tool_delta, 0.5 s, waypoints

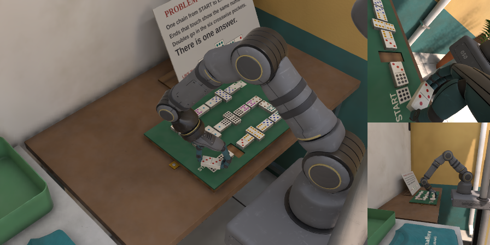R 76 951 815, -1 100 0, 97 1 -25, 49, tips 13 8 104, 18 70 105, 4 70 105. Base. Camera 1017, 0 70 71, 100 0 0

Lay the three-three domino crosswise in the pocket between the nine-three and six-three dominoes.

R589546506499500558485t501513499i500492499m500494499 B499500500
